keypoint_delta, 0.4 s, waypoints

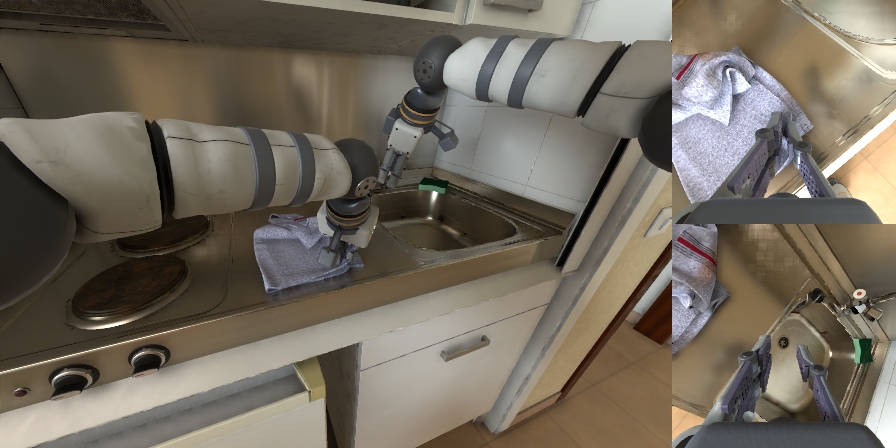R 127 142 540, -9 83 56, 49 -45 75, 33. L 20 267 398, 2 85 52, 92 19 -35, 5. Camera 1197, 0 45 89, 100 0 0

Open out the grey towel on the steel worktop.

R500500500 L500498500495498501505500498
